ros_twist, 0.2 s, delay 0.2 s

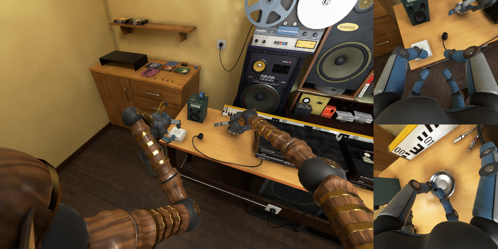R 1016 61 65, 60 22 -77, -72 -26 -64, 6, tips 0 -13 178, 128 0 171, 0 13 179, -128 0 171. L 701 367 196, 66 -24 -71, 23 -84 50, 62, tips 0 41 179, 40 0 178, 0 -40 179, -41 0 179. Camera 117 34 813, 69 29 -66, 39 -92 0

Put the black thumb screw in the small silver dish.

right_twist: {linear: {x: 0.005, y: 0.001, z: -0.023}, angular: {x: 0.00, y: 0.00, z: 0.00}}
right_gripper: {position: 0.000}
right_thumb: {thumb_x: 0.000, thumb_y: 0.005, thumb_z: 0.000}
right_index: {index_x: -0.023, index_y: 0.000, index_z: 0.014}
right_middle: {middle_x: 0.000, middle_y: -0.002, middle_z: 0.000}
right_ring: {ring_x: 0.018, ring_y: 0.000, ring_z: 0.009}
left_twist: {linear: {x: 0.000, y: 0.000, z: 0.000}, angular: {x: 0.00, y: 0.00, z: 0.00}}
left_gripper: {position: 0.062}
left_thumb: {thumb_x: 0.000, thumb_y: 0.000, thumb_z: 0.000}
left_index: {index_x: 0.000, index_y: 0.000, index_z: 0.000}
left_middle: {middle_x: 0.000, middle_y: 0.000, middle_z: 0.000}
left_ring: {ring_x: 0.000, ring_y: 0.000, ring_z: 0.000}
